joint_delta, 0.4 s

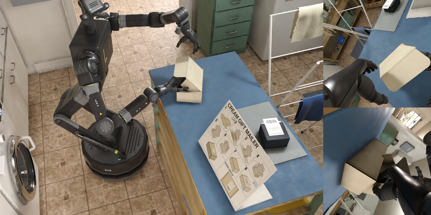R joints 27 41 -33 114 41 -22 -79, 562 -137 106, 99 3 -10, -3 100 0, 0, tips 16 42 123, 21 56 125, 4 55 124, -13 53 122, -28 54 109. L joints 94 5 -53 67 56 -113 40, 547 30 254, -31 11 -95, -94 9 32, 85, tips 15 4 124, 21 -97 126, 4 -97 125, -12 -97 121, -27 -96 107. Torso joints 276. Base. Camera 622 -1512 1412, -10 67 -73, 99 11 -4

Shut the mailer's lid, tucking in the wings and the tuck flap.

R501499498498500500499500t503511496i499491497m500498499r500499499l500500500 L561417397334608583566499t500500500m500501500r500500500l499498500 B500500500
